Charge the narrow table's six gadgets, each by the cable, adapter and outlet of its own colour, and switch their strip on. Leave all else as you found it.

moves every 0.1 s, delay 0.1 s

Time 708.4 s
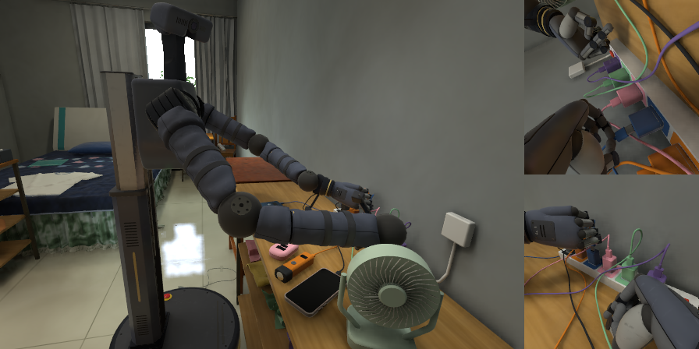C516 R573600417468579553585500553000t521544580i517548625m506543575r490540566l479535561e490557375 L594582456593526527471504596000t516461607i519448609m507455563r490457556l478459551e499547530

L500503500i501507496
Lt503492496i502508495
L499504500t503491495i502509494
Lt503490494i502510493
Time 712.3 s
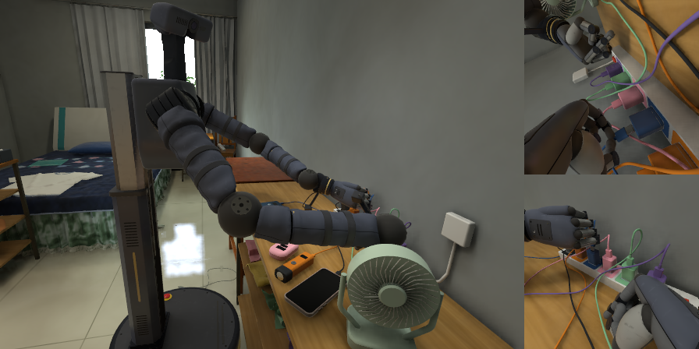C516 R573600417468579553585500553000t521544580i517548625m506543575r490540566l479535561e490557375 L594582456594527519479504598000t516461607i519448609m507455563r490457556l478459551e500545533

hold
L500501500
L500501500
L500501500
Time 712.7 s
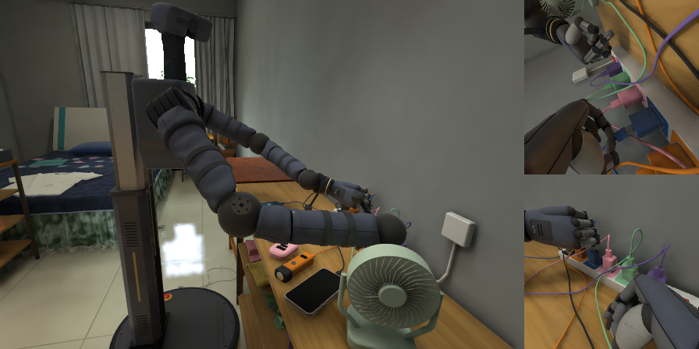C516 R573600417468579553585500553000t521544580i517548625m506543575r490540566l479535561e490557375 L594582456594527519479504598000t516461607i519448609m507455563r490457556l478459551e500545533

L499501500
L499502500
hold
L500502500
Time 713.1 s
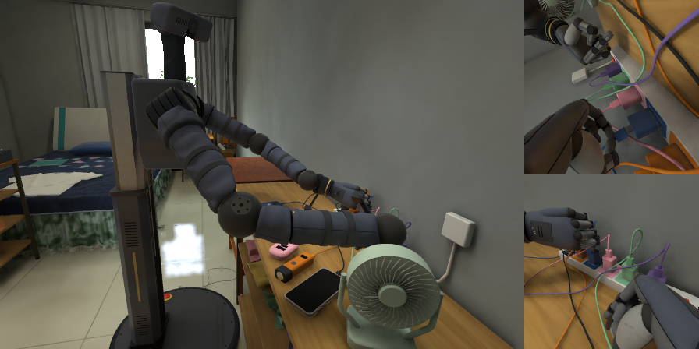C516 R573600417468579553585500553000t521544580i517548625m506543575r490540566l479535561e490557375 L594583456594527519479504598000t516461607i519448609m507455563r490457556l478459551e499546533

hold
Li502507495
Lt503492496i502508495
Lt503491495i502509494
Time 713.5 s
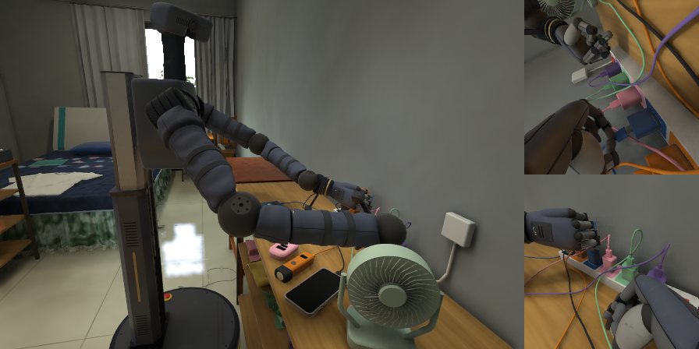C516 R573600417468579553585499553000t521544580i517548625m506543575r490540566l479535561e490556375 L594583456594527519479504598000t516461607i520448609m507455563r490457556l478459551e499546533

Lt502489494i500510493
L497503500t502488493i500511492
L496502499i502512492
L495503498
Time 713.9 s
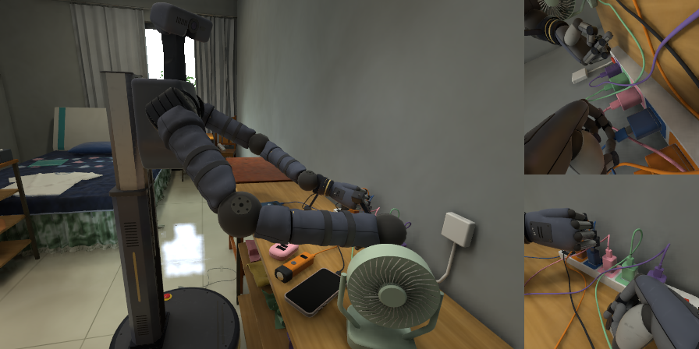C516 R573600417468579553585500553000t521544580i517548625m506543575r490540566l479535561e490557375 L594583456594527519479504598000t515461607i519448609m507455563r490457556l478459551e499546533

L495504497
hold
hold
hold
